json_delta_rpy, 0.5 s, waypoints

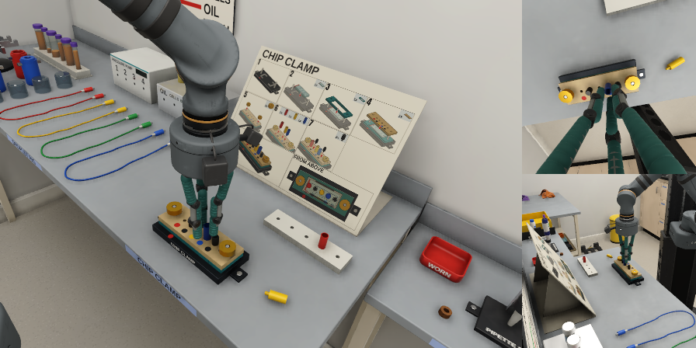R 237 -364 67, 1 0 -100, -56 -83 0, 16. Base. Camera -195 -233 502, 72 -39 -57, -40 -91 10

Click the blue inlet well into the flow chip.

{"arm": {"position": {"x": -0.4, "y": -0.9, "z": 0.0}, "grip": 0.25}}
